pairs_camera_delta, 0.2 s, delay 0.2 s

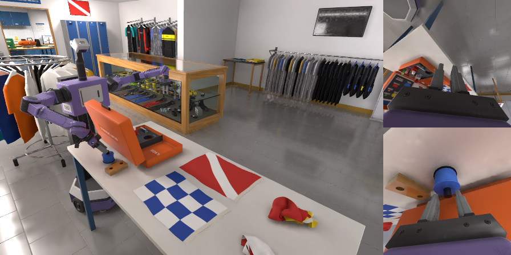R -541 138 1340, 48 64 60, -49 -37 79, 40. L -237 -313 1944, 2 100 -6, 99 -2 10, 20. Base. Camera 776, 2 -91 -41

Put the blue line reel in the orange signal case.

R: position x=+8 y=+11 z=+10 rotation rx=-0.1 ry=+0.1 rz=+0.0 | L: position x=+0 y=+0 z=+0 | base forward=+0 left=+0 turn_left=+0.0
